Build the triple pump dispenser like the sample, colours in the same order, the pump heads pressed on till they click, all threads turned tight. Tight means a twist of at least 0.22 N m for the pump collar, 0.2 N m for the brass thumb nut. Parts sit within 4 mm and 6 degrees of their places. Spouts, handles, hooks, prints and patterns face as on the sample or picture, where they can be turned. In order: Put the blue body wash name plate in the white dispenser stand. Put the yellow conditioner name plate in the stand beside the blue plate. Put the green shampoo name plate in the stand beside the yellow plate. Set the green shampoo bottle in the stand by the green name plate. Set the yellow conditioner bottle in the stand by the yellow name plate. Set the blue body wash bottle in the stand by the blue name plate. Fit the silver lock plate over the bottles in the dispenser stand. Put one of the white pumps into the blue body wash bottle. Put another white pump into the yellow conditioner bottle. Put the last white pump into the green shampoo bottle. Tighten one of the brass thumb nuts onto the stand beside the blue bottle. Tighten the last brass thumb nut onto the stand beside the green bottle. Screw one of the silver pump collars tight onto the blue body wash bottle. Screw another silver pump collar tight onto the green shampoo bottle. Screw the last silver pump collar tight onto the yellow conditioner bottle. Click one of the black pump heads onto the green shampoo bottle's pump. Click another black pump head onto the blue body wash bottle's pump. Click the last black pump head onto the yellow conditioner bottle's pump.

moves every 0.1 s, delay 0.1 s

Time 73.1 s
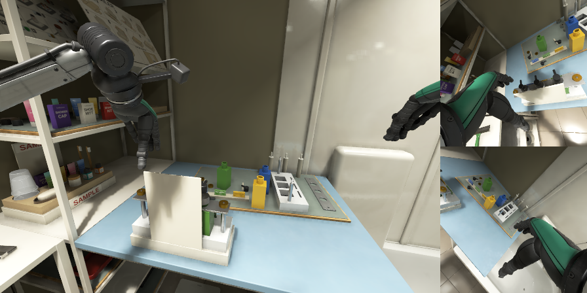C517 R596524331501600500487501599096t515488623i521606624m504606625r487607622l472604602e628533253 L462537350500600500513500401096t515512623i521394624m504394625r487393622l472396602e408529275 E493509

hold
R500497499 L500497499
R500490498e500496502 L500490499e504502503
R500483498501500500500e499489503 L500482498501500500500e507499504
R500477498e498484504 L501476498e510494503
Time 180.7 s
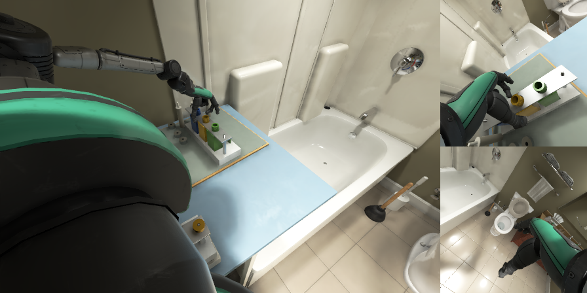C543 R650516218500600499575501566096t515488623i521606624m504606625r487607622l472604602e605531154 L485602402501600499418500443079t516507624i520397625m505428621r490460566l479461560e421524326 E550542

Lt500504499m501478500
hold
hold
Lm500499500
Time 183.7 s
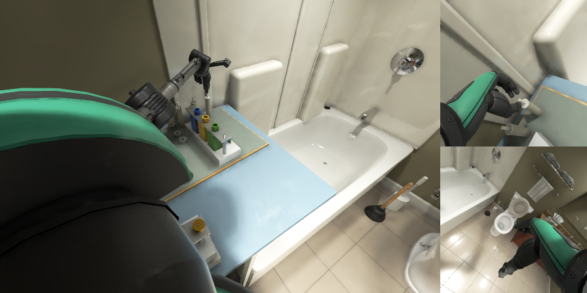C543 R650516218500600499575501566096t515488623i521606624m504606625r487607622l472604602e605531155 L482600456498598518509518402017t515469625i524438625m506437625r490460566l479461560e460559342 E550542

L500503500
L500511500
L500516500
L500516500
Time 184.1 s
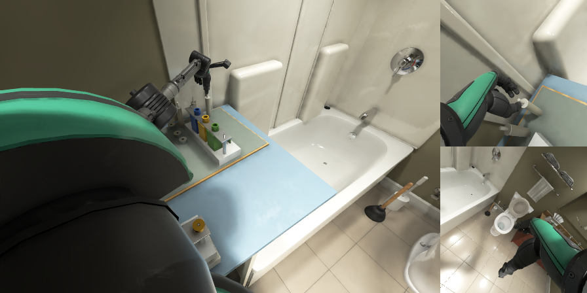C543 R650516218500600499575501566096t515488623i521606624m504606625r487607622l472604602e605531155 L482602457497598518509518402017t515469625i524438625m506437625r490460566l479461560e461560342 E550542

L500513500
L500507500
hold
hold
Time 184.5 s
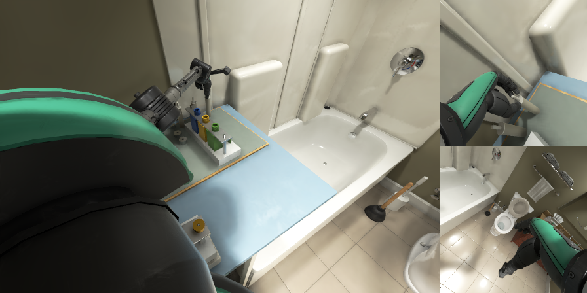C543 R650516218500600499575501566096t515488623i521606624m504606625r487607622l472604602e605531154 L482607457497598518509518402017t515469625i524438625m506437625r490460566l479461560e462561342 E550542

L500499500t500494500i500505500m500504500
Lm500505500
Lt500494500i500506500m500505500
Lt500494500i500506500m500505500
Lt500495500i500506500m500505500
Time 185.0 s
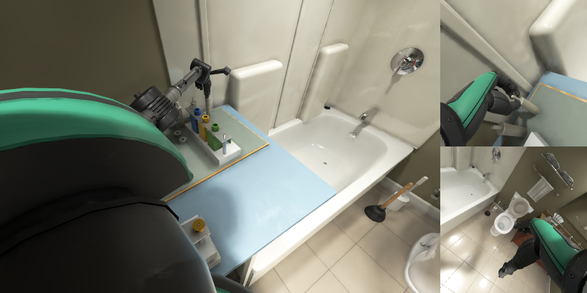C543 R650516218500600499575501566096t515488623i521606624m504606625r487607622l472604602e605531154 L482607457497598518509518402007t515464625i524443626m506442625r490460566l479461560e462561342 E550542

Lt500494500i499505500m500505500
Lt500496499i499502499m500501499
Lt500493497i499503498m500502498r500500498l500500498
Lr500500497l501500497
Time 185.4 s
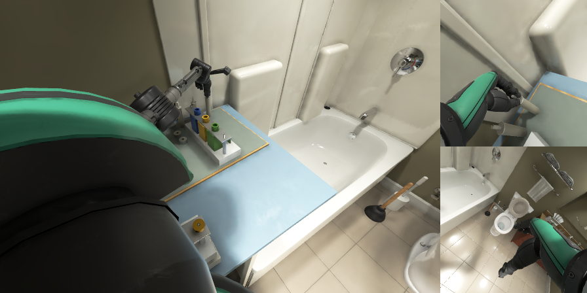C543 R650516218500600499575501566096t515488623i521606624m504606625r487607622l472604602e605531155 L482607457498598518509518402000t515461626i524447626m506446626r490460566l479461560e462561342 E550542

hold
Lr500500497l501500497
L500495500
L500483500
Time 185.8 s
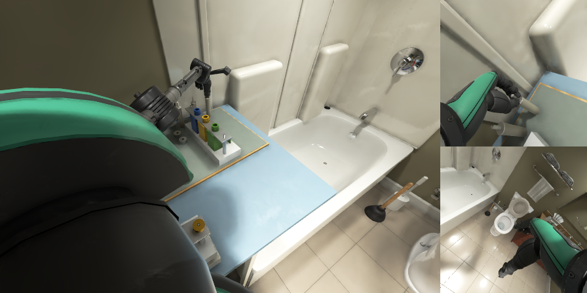C543 R650516218500600499575501566096t515488623i521606624m504606625r487607622l472604602e605531154 L482607457497598518509518402000t515460624i524447625m506445625r490460563l479461557e462561342 E550542

L500471500r499499498l500499499
L500463500
L500459500
L500459499
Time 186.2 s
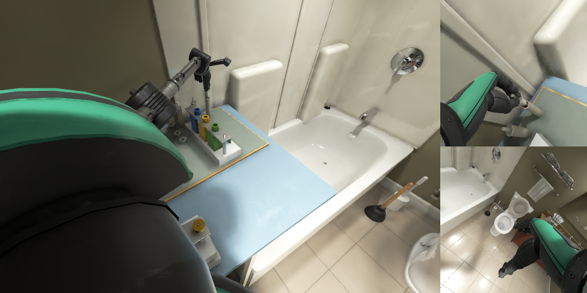C543 R650516218500600499575501566096t515488623i521606624m504606625r487607622l472604602e605531154 L482596457498598518509518402000t515460624i524447625m506445625r490459560l479460555e460558343 E550542

L499460497500498500500
L498461491500495500500
L496465480500491500500
L492475464500486500500
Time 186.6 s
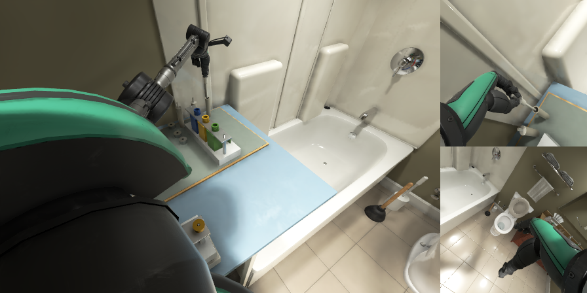C543 R650516218500600499575501566096t515488623i521606624m504606625r487607622l472604602e605531154 L481579455497598518513518403000t515460624i524447625m506445625r490459560l479460555e458554344 E550542

L489484452499482500500e457499489
L489488446499481500500e458493488
L489489446499482500500e464489488
L490491448499482500500e470484489
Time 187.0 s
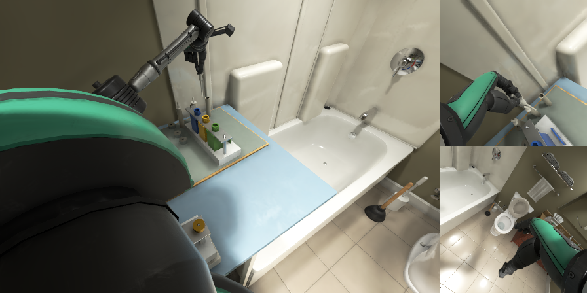C543 R650516218500600499575501566096t515488623i521606624m504606625r487607622l472604602e606531154 L478570436493598518535519409000t515460624i524447625m506445625r490459560l479460555e442553339 E550542

L492496456498484500500
L494506470498488500500
L497512484498493500500
hold
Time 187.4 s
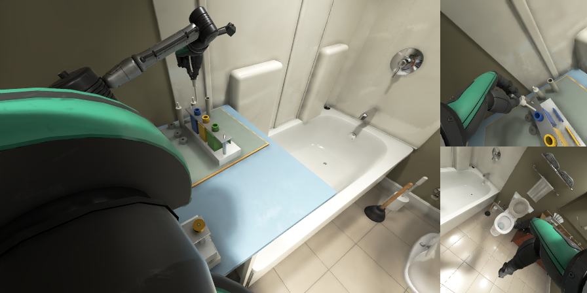C543 R650516218500600499575501566096t515488623i521606624m504606625r487607622l472604602e605531155 L475568418489598516555519419000t515460624i524447625m506445625r490459560l479460555e431547335 E550542

L499503499499499500500
hold
hold
L500502500499500500500
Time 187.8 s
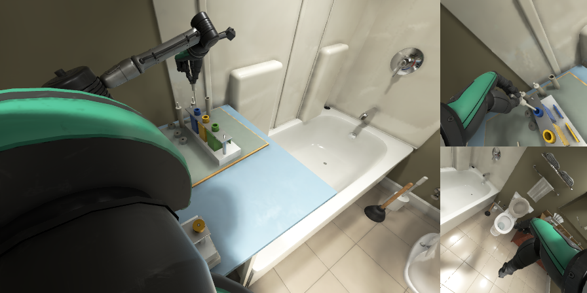C543 R650516218500600499575501566096t515488623i521606624m504606625r487607622l472604602e605531154 L475571416489598515557518420000t515460624i524447625m506445625r490459560l479460555e431546335 E550542

L500505500498500499500
L500507500
L499509500
L499511500
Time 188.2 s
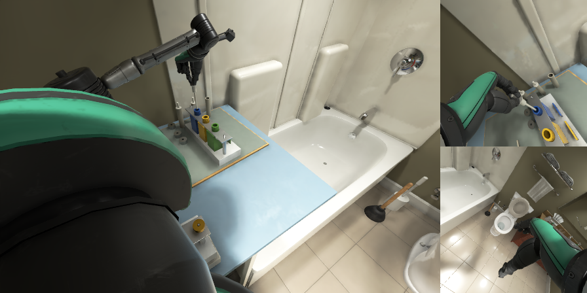C543 R650516218500600499575501566096t515488623i521606624m504606625r487607622l472604602e605531154 L475572416490599513557516420000t515460624i524447625m506445625r490459560l479460555e431547335 E550542

L500512500
L500508499
hold
hold
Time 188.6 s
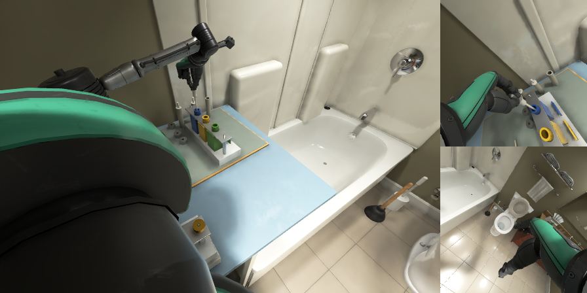C543 R650516218500600499575501566096t515488623i521606624m504606625r487607622l472604602e605531154 L475577416490599513557516420000t515460624i524447625m506445625r490459560l479460555e430546334 E550542

hold
L500509500
L500519500
L500523500
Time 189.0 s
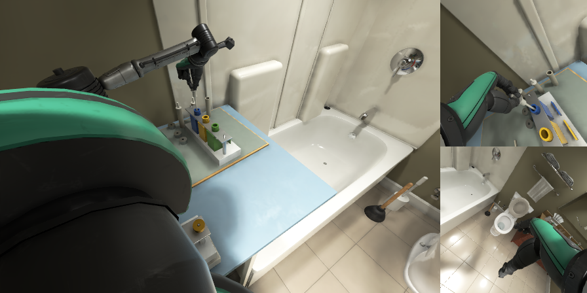C543 R650516218500600499575501566096t515488623i521606624m504606625r487607622l472604602e605531154 L475578416490599513557516420000t515460624i524447625m506445625r490459560l479460555e429546334 E550542

L500522500
L500519500
L500514500
L500511500
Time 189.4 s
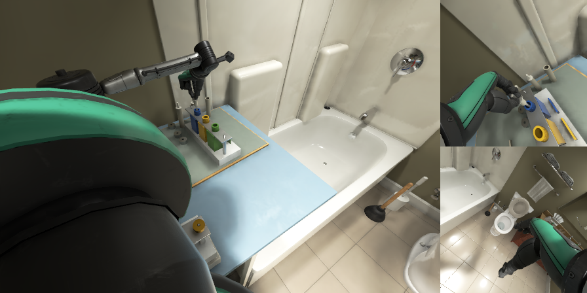C543 R650516218500600499575501566096t515488623i521606624m504606625r487607622l472604602e605531154 L475588416490599513557516420000t515460624i524447625m506445625r490459560l479460555e429547334 E550542

L500510500
L500510500
L500510500
L500511500
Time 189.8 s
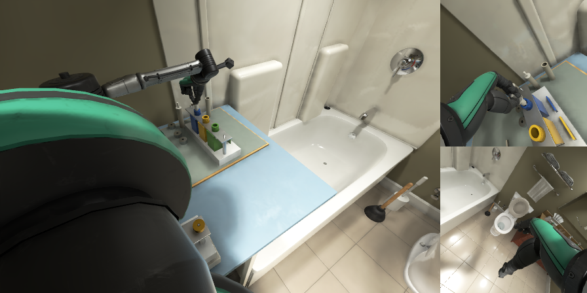C543 R650516218500600499575501566096t515488623i521606624m504606625r487607622l472604602e605531154 L475593417490599513557516420000t515460624i524447625m506445625r490459560l479460555e429548334 E550542

L500512500
L500510500
L500507500
L500505500
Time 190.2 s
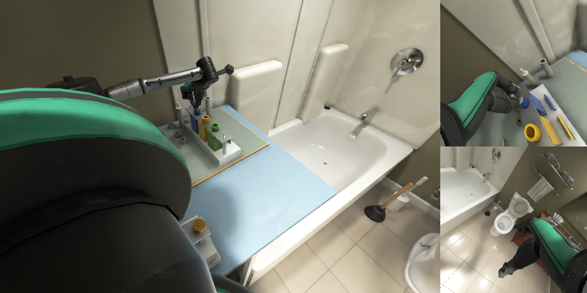C543 R650516218500600499575501566096t515488623i521606624m504606625r487607622l472604602e605531154 L475598417490599513557516420000t515460624i524447625m506445625r490459560l479460555e429550333 E550542

hold
L500501499
hold
hold
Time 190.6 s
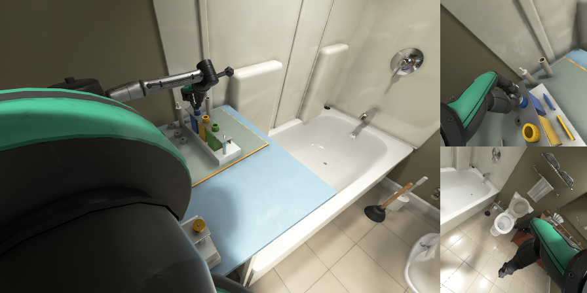C543 R650516218500600499575501566096t515488623i521606624m504606625r487607622l472604602e605531154 L475599417490599513557516420000t515460624i524447625m506445625r490459560l479460555e430551333 E550542

hold
Lt501496498i499502499m500501499
Lt500501500i500497500m500498500r500500502l500500502
Lt500506500i500493500m500494500r500500505l500501504
Lt500508500i500492500m500494500l500501504
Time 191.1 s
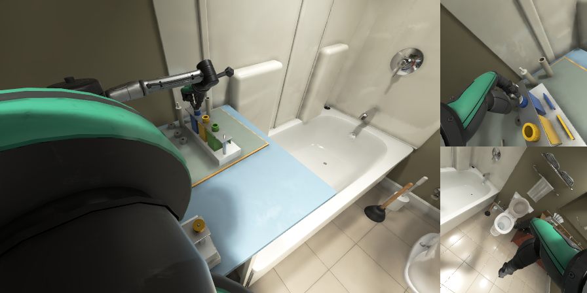C543 R650516218500600499575501566096t515488623i521606624m504606625r487607622l472604602e605531154 L475599416490599513557516420000t515460624i524446625m506444625r490459561l479460555e429550333 E550542

Li500493500m500495500r500501503
Lr500500502
Li500499500r500500501
hold
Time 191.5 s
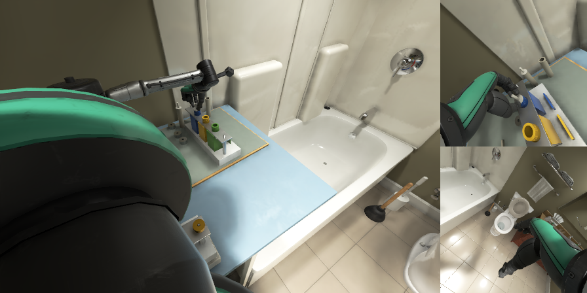C543 R650516218500600499575501566096t515488623i521606624m504606625r487607622l472604602e605531154 L475599416490599513557516420015t515468624i524438625m506438625r490460566l478461559e429550333 E550542

L500493500
L500483500
L497478509499502499500t500501500i500499500
L492482524497504498500
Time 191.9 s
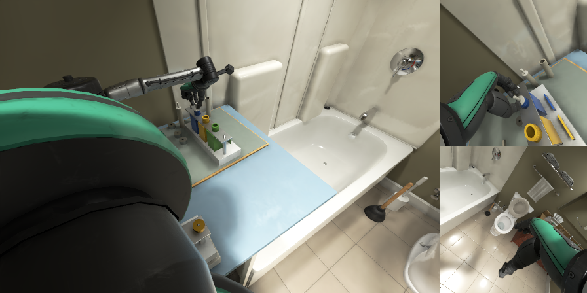C543 R650516218500600499575501566096t515488623i521606624m504606625r487607622l472604602e605531154 L475596416490599513557516420015t515468624i524438625m506438625r490460566l478461559e429549333 E550542

L489490538495506497500
L487501546495508496500
L487509548495508496500
L488513545495507497500
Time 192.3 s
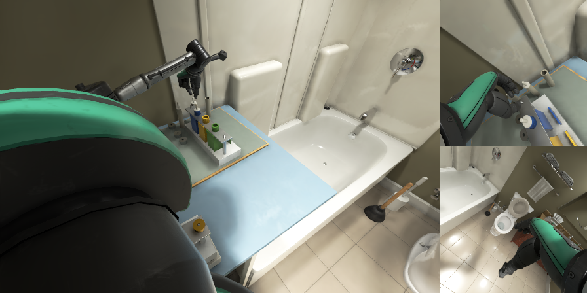C543 R650516218500600499575501566096t515488623i521606624m504606625r487607622l472604602e605531154 L470591431495600507551508414017t515469624i524437625m506438625r490460566l478461559e436555336 E550542

L491515534497506498500
L495516519499504499500
L498513508500502500500
L499506502
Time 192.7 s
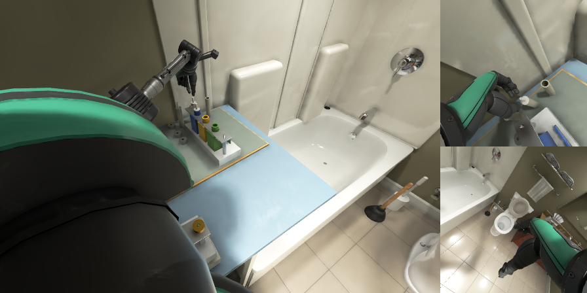C543 R650516218500600499575501566096t515488623i521606624m504606625r487607622l472604602e605531154 L466598444500600500543500410017t515469624i524437625m506438625r490460566l478461559e450558341 E550542

hold
hold
L500500500500500500500
hold
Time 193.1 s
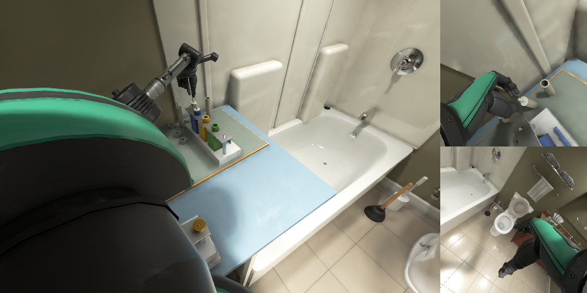C543 R650516218500600499575501566096t515488623i521606624m504606625r487607622l472604602e605531154 L466600445499600501543501410017t515469624i524437625m506438625r490460566l478461559e451559341 E550542

L500505500
L500513500
L500518500
L500518500
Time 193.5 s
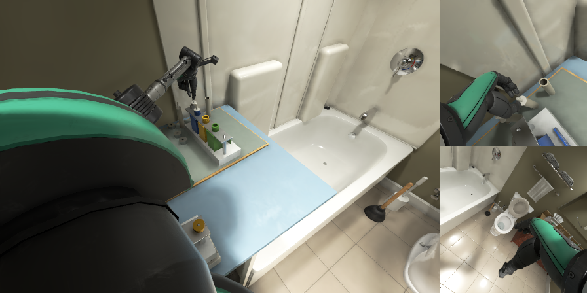C543 R650516218500600499575501566096t515488623i521606624m504606625r487607622l472604602e605531154 L466603445499600501543501410017t515469624i524437625m506438625r490460566l478461559e452559341 E550542

L500513500
L500506500
hold
hold
